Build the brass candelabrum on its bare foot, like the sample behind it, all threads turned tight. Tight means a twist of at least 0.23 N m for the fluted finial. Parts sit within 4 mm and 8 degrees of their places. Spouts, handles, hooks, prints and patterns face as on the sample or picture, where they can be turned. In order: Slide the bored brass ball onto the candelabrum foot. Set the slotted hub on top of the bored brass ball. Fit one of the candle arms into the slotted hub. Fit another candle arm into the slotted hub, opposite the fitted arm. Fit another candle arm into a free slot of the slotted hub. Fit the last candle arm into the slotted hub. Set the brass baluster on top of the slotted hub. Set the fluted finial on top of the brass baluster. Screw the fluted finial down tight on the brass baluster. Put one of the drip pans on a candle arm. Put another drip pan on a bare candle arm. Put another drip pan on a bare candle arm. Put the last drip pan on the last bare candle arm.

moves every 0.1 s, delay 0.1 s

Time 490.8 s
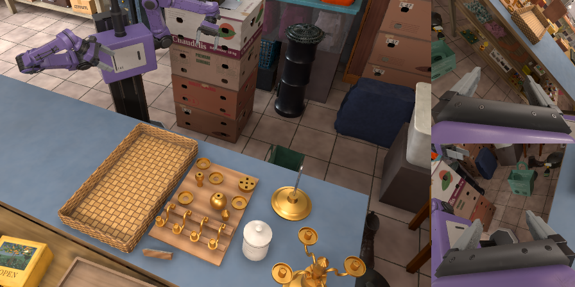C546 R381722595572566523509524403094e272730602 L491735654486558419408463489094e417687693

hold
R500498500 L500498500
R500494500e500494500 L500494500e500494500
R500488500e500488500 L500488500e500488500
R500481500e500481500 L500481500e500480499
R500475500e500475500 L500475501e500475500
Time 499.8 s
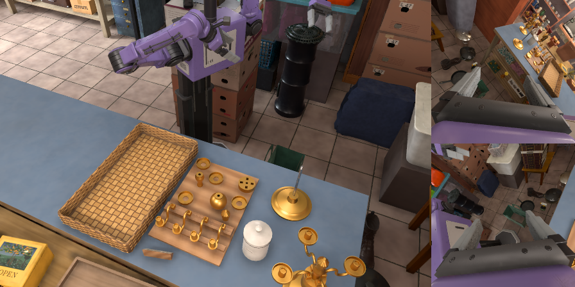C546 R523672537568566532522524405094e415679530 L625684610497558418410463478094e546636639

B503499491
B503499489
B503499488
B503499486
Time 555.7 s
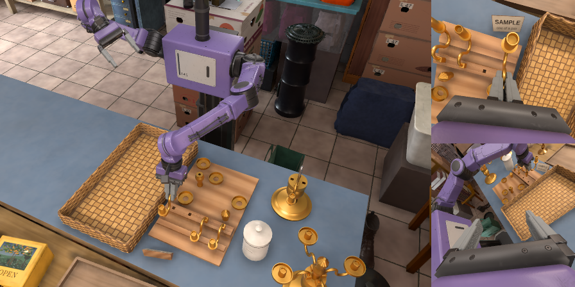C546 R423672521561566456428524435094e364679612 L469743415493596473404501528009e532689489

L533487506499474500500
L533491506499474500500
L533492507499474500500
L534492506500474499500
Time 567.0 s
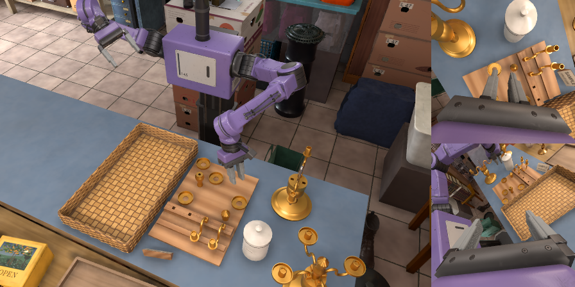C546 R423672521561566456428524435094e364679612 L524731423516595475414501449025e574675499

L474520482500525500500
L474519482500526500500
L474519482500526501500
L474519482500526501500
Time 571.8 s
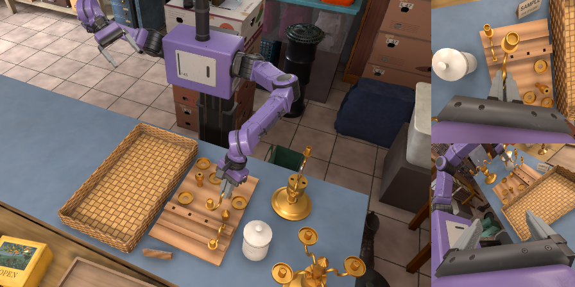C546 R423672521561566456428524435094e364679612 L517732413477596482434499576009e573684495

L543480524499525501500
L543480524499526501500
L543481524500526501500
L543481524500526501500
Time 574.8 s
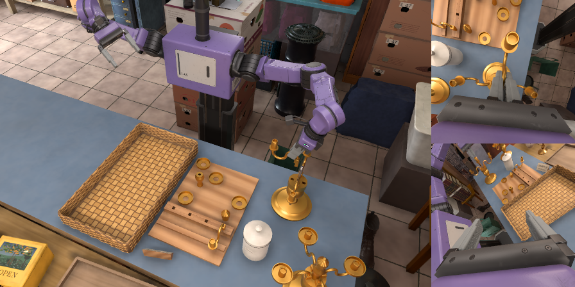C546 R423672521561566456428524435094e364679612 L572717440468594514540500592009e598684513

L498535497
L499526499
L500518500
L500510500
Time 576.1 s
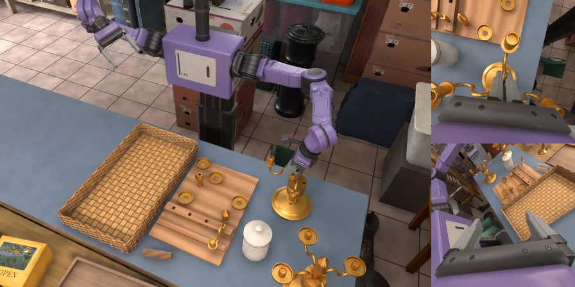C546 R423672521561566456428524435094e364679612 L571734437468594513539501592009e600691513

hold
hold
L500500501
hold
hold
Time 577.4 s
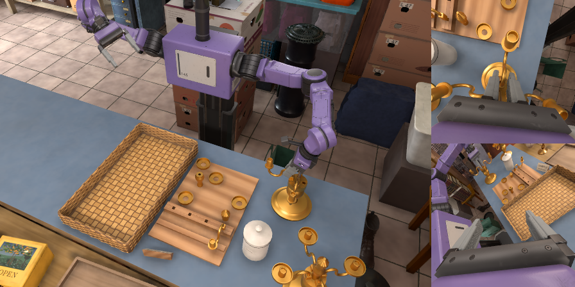C546 R423672521561566456428524435094e364679612 L571735437468594513539501592021e601691513

L505462490500494500500
L495470485500488499500
L482485482501482499500
L472502479501478499500
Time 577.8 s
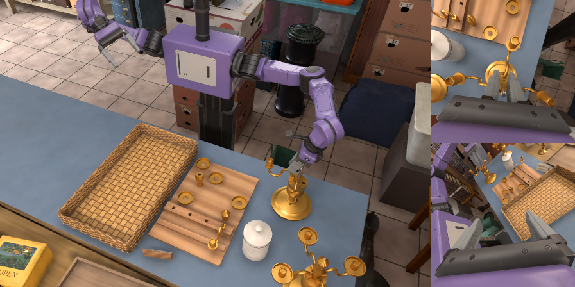C546 R423672521561566456428524435094e364679612 L572725434467594510532501595021e598687511

L466511478501476499500
L464516478500475499500
L464517478500475499504
L463517479500474499500
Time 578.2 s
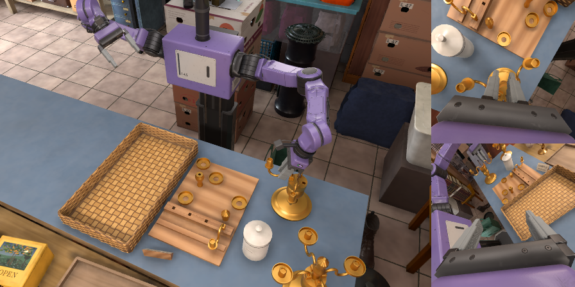C546 R423672521561566456428524435094e364679612 L562728427467594503508499600021e594686508

L464517479500474499500
L463517479500474499500
L464517479500475499500
L464518479500475500500
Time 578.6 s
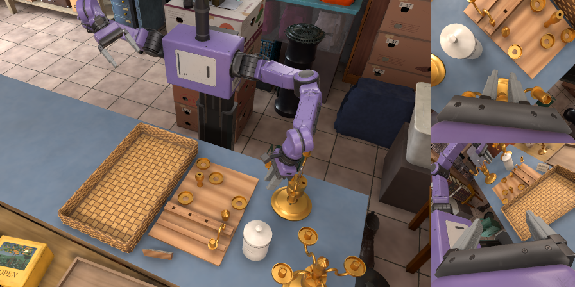C546 R423672521561566456428524435094e364679612 L551733421469595495480499598025e591687505

L464518478500475500500
L464517479500475500500
L464517479500474499500
L464517479500474499500
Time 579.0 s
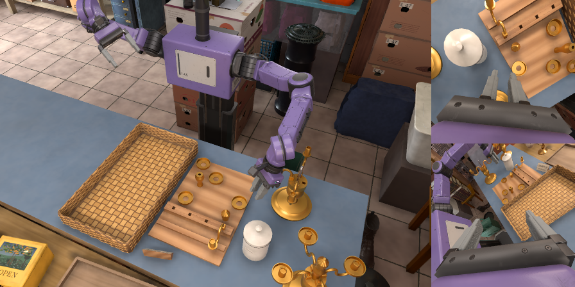C546 R423672521561566456428524435094e364679612 L539739413472595487452498588025e583687499

L464518479500474499500
L465518479500475499500
L465518479500475499500
L465517479500475499500
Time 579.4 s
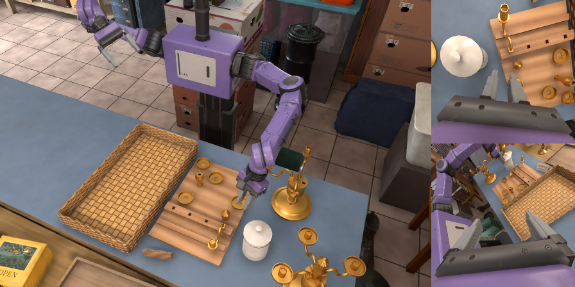C546 R423672521561566456428524435094e364679612 L529744407478596481432499573025e576688495

L466517480500475499500
L467516481500476499500
L470515483499478499500
L475512486499483499500
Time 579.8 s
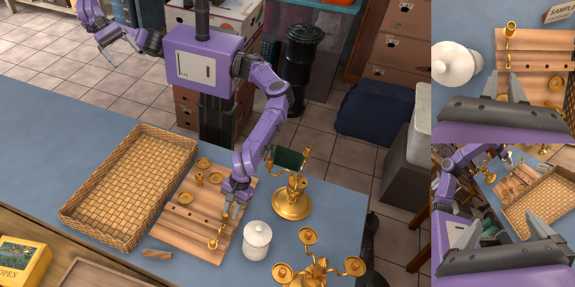C546 R423672521561566456428524435094e364679612 L519749401484596477415499553025e564689490

L482508490499487499500
L490504494
L496502497500496500500
hold
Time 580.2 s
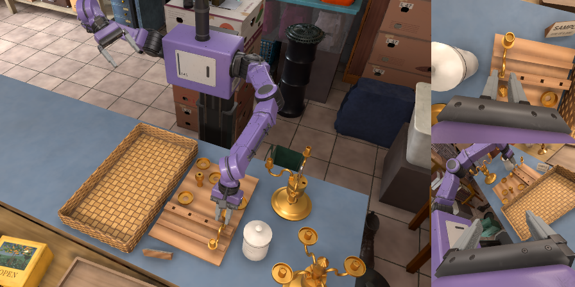C546 R423672521561566456428524435094e364679612 L513752398489596474409500541025e555691488

L500500500
hold
hold
L499507498
L499515496501500499500
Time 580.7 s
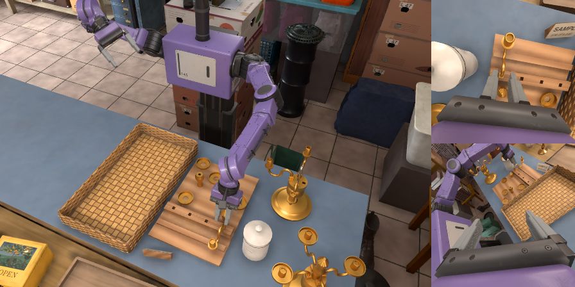C546 R423672521561566456428524435094e364679612 L513752397489596474408500540025e554692487

L498523493
L497527493
L497525493
L497520495
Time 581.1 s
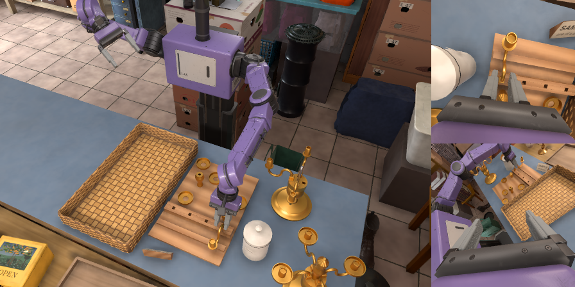C546 R423672521561566456428524435094e364679612 L512759395489596475408500540025e550696486

L499512497
hold
hold
hold
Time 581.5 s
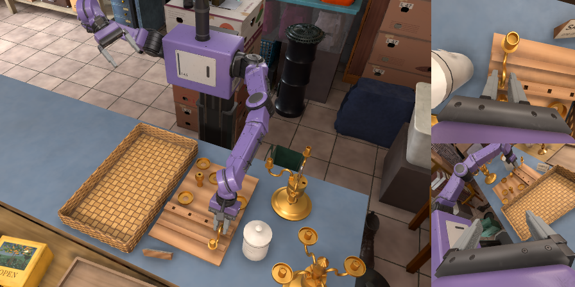C546 R423672521561566456428524435094e364679612 L512763395489596475408500540025e547699486

L500500500500500500475
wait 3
L500499500
L500492499
L500483499
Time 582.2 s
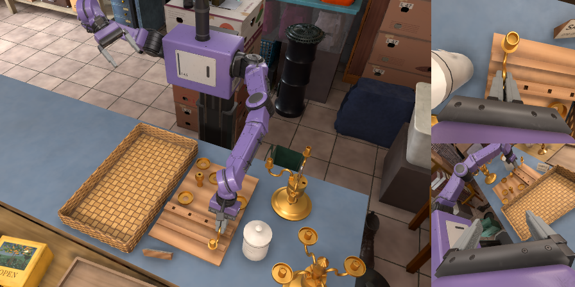C546 R423672521561566456428524435094e364679612 L512763394489596475408500540009e547699486

L499471498
L500462499
L506451500499497500500
L513444501499492500500
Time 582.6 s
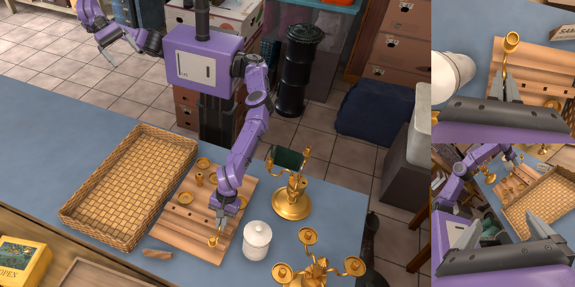C546 R423672520561566456428524435094e364679612 L512756394489596475408500540009e546697486

L525446502499486500500
L534453503499481501500
L541463504499477500500
L543469504499475500500
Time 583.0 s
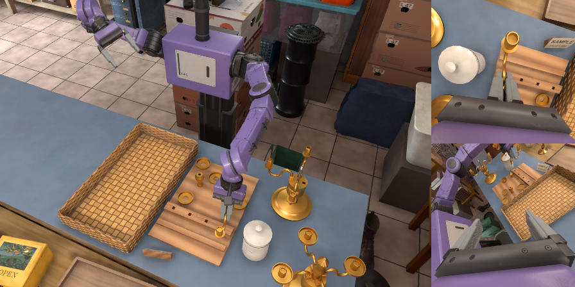C546 R423672521561566456428524435094e364679612 L517740394493596473404501529009e551688488

L544473504499475500500
L544474505499475500500
L544474506499475500500
L544475508499475500500
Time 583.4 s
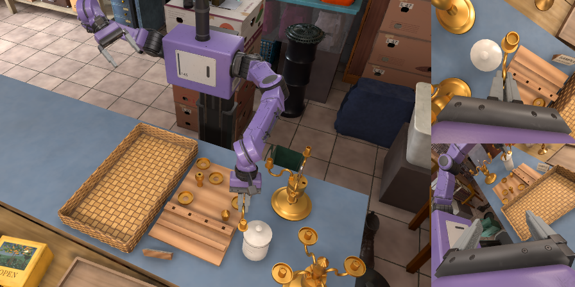C546 R423672521561566456428524435094e364679612 L531731396500596471400500503009e559682491

L543476510499475500500
L543478512499475500500
L543479514499475499500
L542480517499475499500
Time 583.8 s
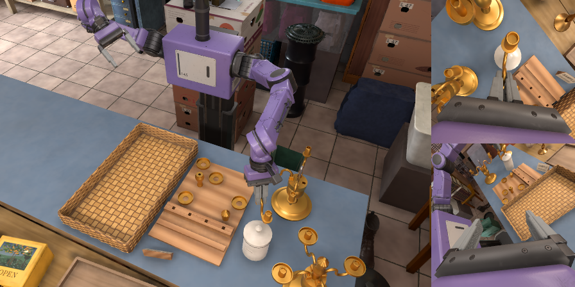C546 R423672521561566456428524435094e364679612 L545723398507595471403500476009e566678494

L542481519499475499500
L542482520499475499500
L541483522499475499500
L541483523499475499500
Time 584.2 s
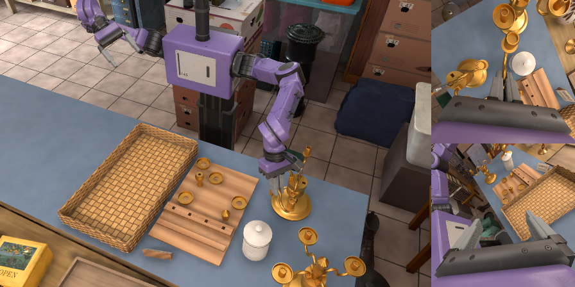C546 R423672521561566456428524435094e364679612 L558718404516595473413500451009e573674499

L541484525499475499500
L540485527499475499500
L540486528499475499500
L539487529499475499500
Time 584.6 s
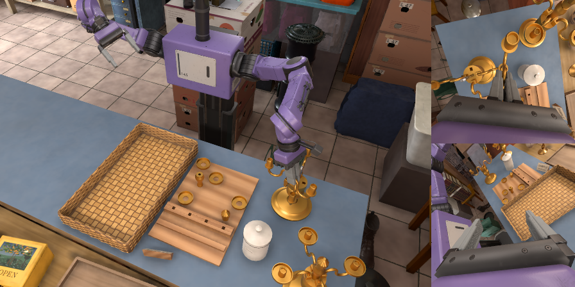C546 R423672521561566456428524435094e364679612 L570713411523595477430500429009e580672504

L538488529500476499500
L534489527500478499500
L528491522500483499500
L520493516500487499500
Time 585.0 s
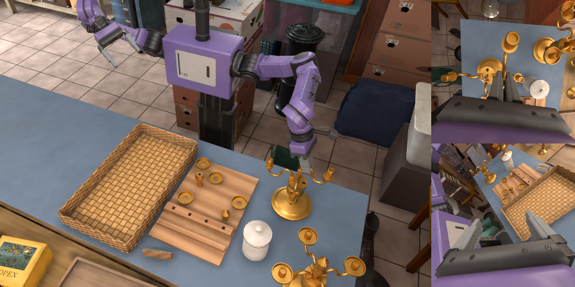C546 R423672521561566456428524435094e364679612 L584709421529594484453500412009e588671511

L512496510
hold
hold
hold
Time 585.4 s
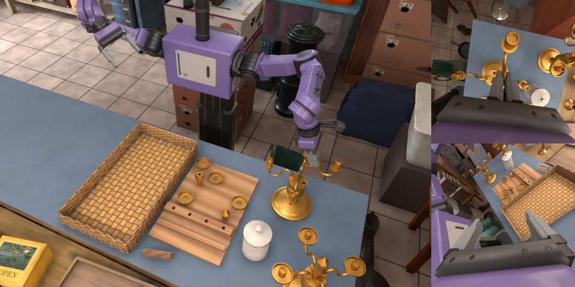C546 R423672521561566456428524435094e364679612 L587708424531594486460500408009e590670512

hold
hold
hold
L500498501
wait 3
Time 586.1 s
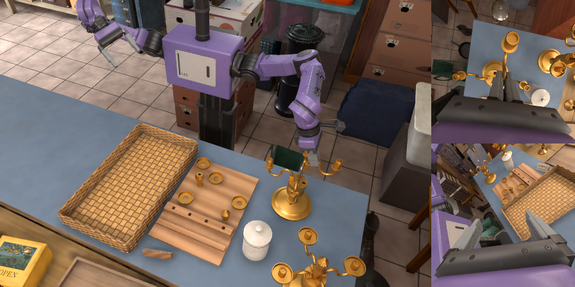C546 R423672521561566456428524435094e364679612 L588707424531594486461500408009e590670512

hold
L501505502
L504513504
L508525508
L511535511
L511542512
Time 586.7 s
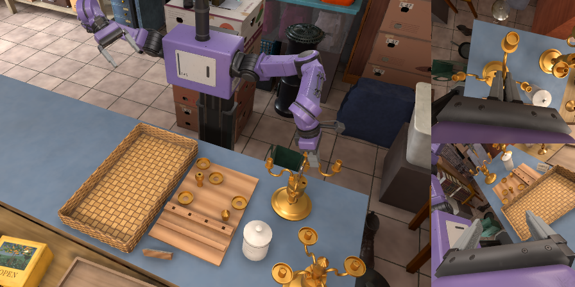C546 R423672521561566456428524435094e364679612 L589712426531594486461500408009e594674514

L509545510
L505541507
L502535504500500499500
L500526502
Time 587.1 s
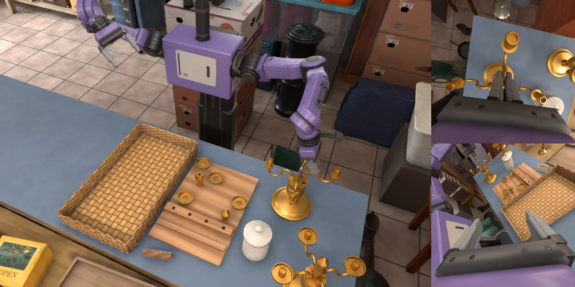C546 R423672521561566456428524435094e364679612 L592724429531594486460500408009e599680516

L500518501
L500510500
L500505500
hold
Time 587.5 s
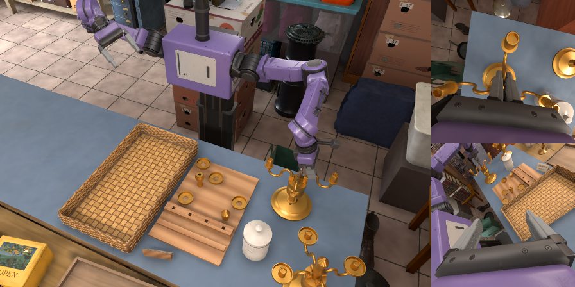C546 R423672521561566456428524435094e364679612 L592731429532594486461500408009e600683516

hold
hold
hold
L500503501
L500507501
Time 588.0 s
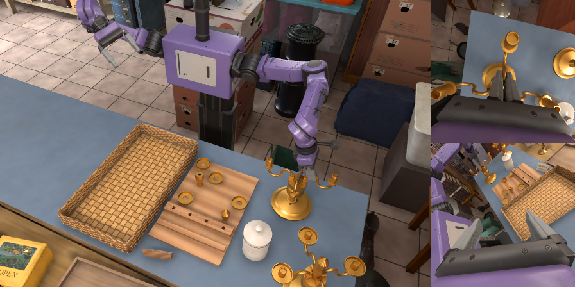C546 R423672521561566456428524435094e364679612 L592732429532594486460500408009e600683516

L500511500
L500512500
hold
hold
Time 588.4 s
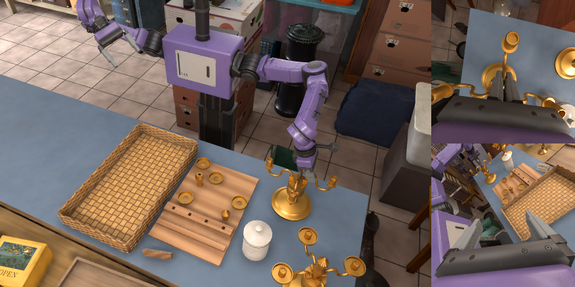C546 R423672521561566456428524435094e364679612 L592735429532594486461500408009e601684516

hold
L500500501
hold
hold
hold
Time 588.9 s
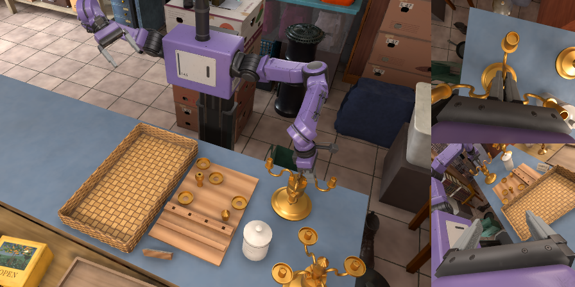C546 R423672521561566456428524435094e364679612 L592736429532594486461500408009e601685516

hold
L500500500500500500512
hold
hold
hold
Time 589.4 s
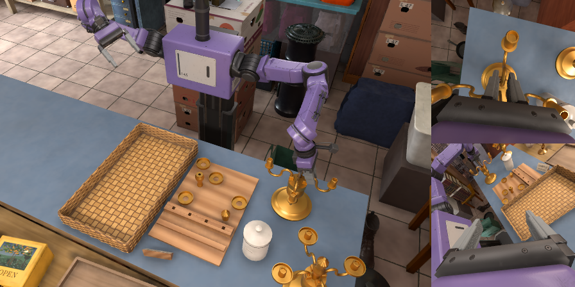C546 R423672521561566456428524435094e364679612 L592736429532594486461500408021e601685516

L498495501
L496487502
L491473504
L485457506500501500500e495485502
L480444508499504499500
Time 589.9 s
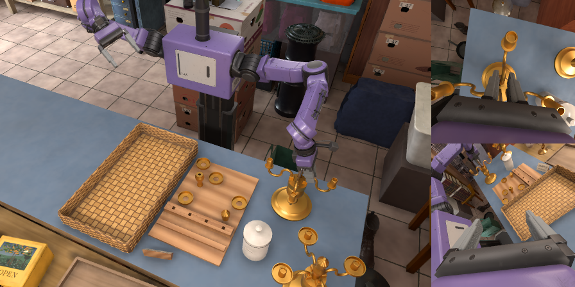C546 R423672521561566456428524435094e364679612 L591733429532594486461500408021e601684516

L476435509499508499500
L474432509499512498500e490475504
L472430509499514497500e489477502
L469432509498516497500e488477502
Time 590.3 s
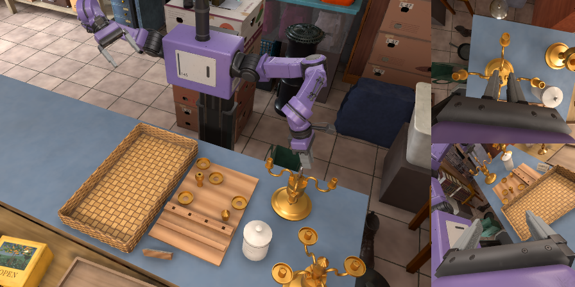C546 R423672521561566456428524435094e364679612 L584714432532593483455499411021e598677517

L463436510498518497500e486474503
L454444512497519497533
L445455516497520497500e486479502
L436469519497519497500e487486498
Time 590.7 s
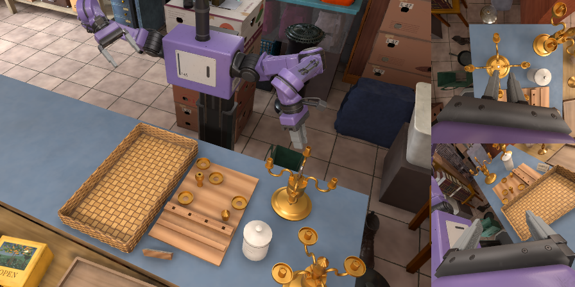C546 R423672521561566456428524435094e364679612 L573694434531592475439499421032e594669518

L431482520497519497500
L428492521497518497500
L427497521497518498500
L427500521497517498500
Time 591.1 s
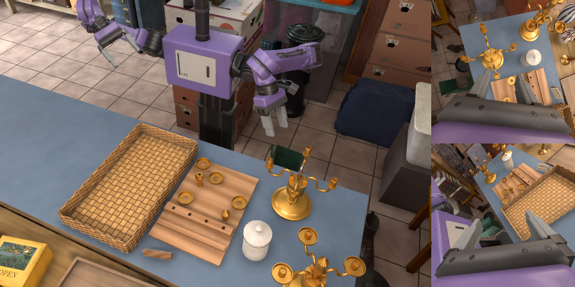C546 R423672521561566456428524435094e364679612 L553686440528590466424499435054e590665518

L426500522497517499500
L426501522497517499500
L425502522497518499500
L427510521497519499500
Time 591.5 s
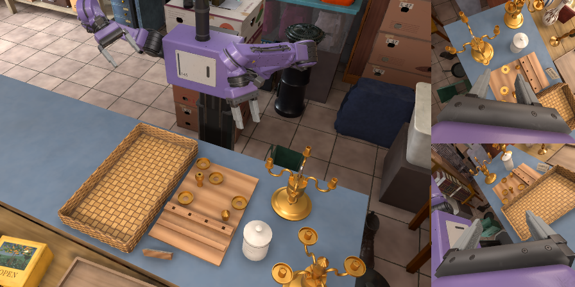C546 R423672521561566456428524435094e364679612 L530685447524588458413500450054e584661515

L431521520496520499500
L440536517496521499500
L452551513496521499500
L466563509496520500500
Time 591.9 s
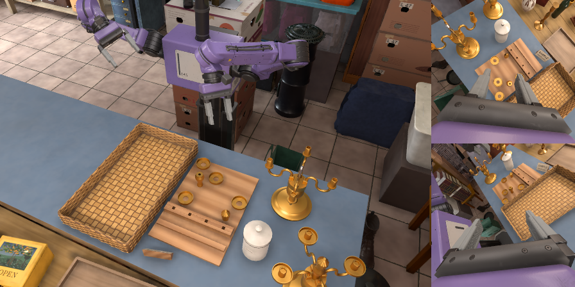C546 R423672521561566456428524435094e364679612 L508690453516585450405500469054e576660510

L477571505496519501500
L484575503496518501500
L486576503497518501500
L486576504497518501500
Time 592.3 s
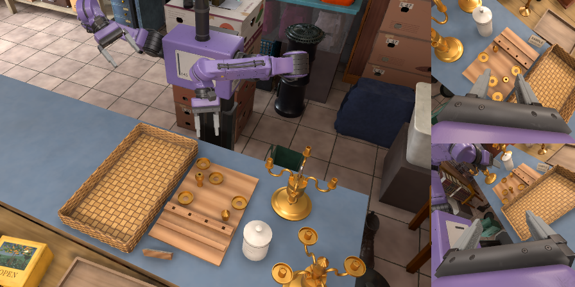C546 R423672521561566456428524435094e364679612 L499710455506583444401500489054e577668505

L486575504497518501500
L487573504497517501500
L488570503497516500500
L490561503497514500500
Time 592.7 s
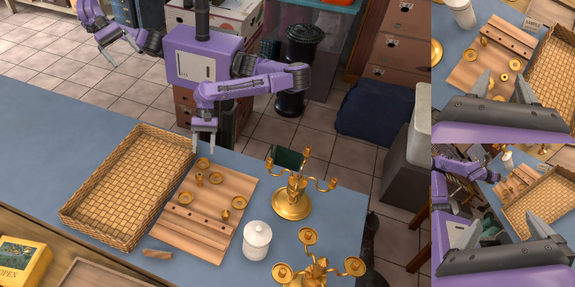C546 R423672521561566456428524435094e364679612 L494733456495581441400500508054e579677500

L493548503497511500500
L495532502498507501500
L497517502499504501500
hold
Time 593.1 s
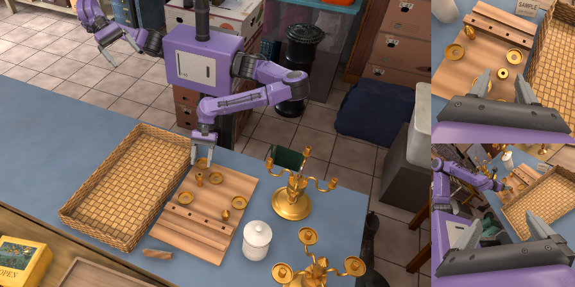C546 R423672521561566456428524435094e364679612 L492750456487579440402500521054e579684498

L500502500500501500500
hold
hold
hold
hold
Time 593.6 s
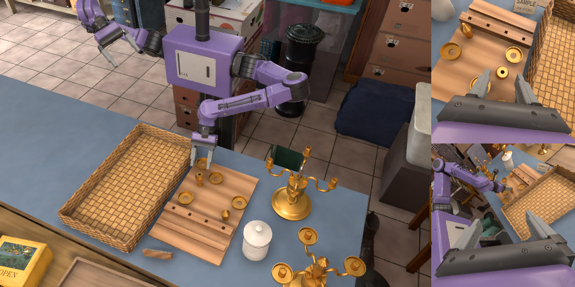C546 R423672521561566456428524435094e364679612 L491752457486579440403500523054e579685497

L499508496
L498517492
L498527488
L497531486
L497528486
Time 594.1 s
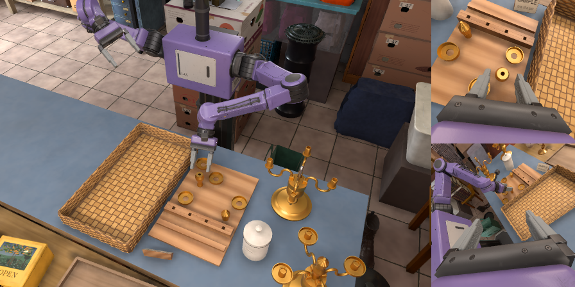C546 R423672521561566456428524435094e364679612 L491756455486579440403500523054e578686496

L498523490
L499514494
hold
hold
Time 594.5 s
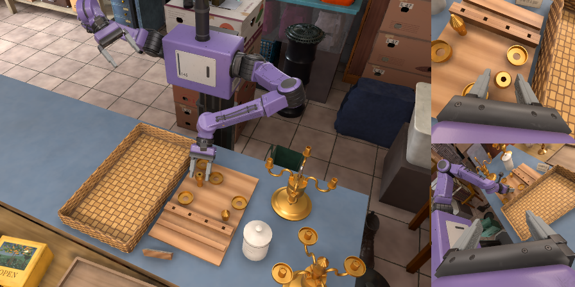C546 R423672521561566456428524435094e364679612 L490764451486579440403500523054e575689494

hold
L500500500500500500460
L500500500500500500460
L500500500500500500460
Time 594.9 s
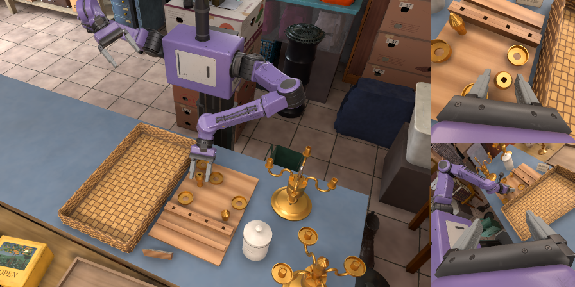C546 R423672521561566456428524435094e364679612 L490764451486579440403500523048e575689494

L500500500500500500490
L500499500500500500490
L500491500500500500490
L501480500
L505463499500499500500
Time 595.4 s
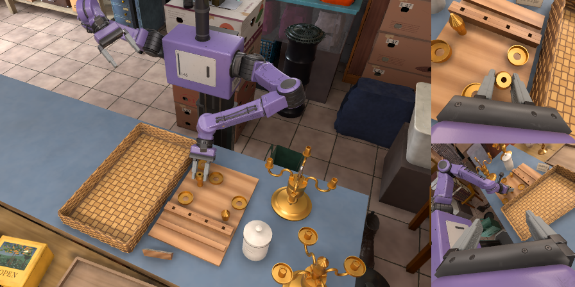C546 R423672521561566456428524435094e364679612 L490764451486579440403500523036e575689494

L511450499500497500500
L524443497500494500500
L537442495500491500500
L550447493500488500500
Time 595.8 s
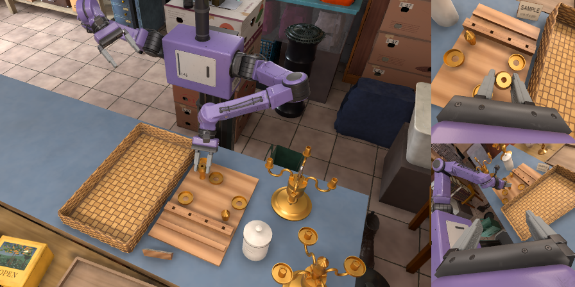C546 R423672521561565456428524435094e364679612 L494749450488579440402500520036e580685498

L558452491500486500500
L563456491500485500500
L564457491500484500500
L565457491500484500500
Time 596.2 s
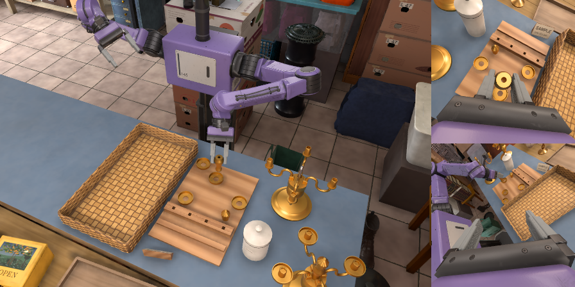C546 R423672521561566456428524435094e364679612 L512734447496579438400500506036e592684507

L565458491500484499500
L565458491500484499500
L565458491500484499500
L562460491500485500500
